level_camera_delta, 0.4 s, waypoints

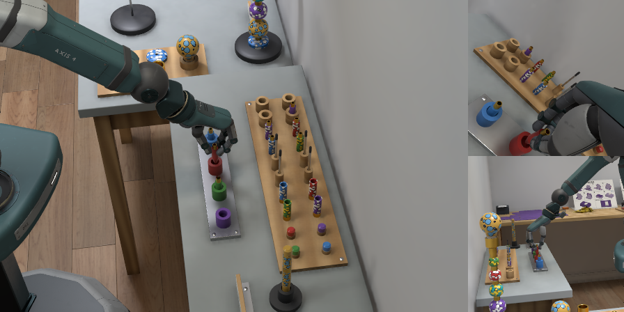R -69 1140 1094, 0 100 0, 99 0 16, 5, tips 15 36 125, 24 55 125, 6 57 125. Base. Camera 1210, -2 73 68, 100 2 0

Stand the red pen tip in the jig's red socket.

R500524502501498500495t500509497i499497499m500494497 B499500500
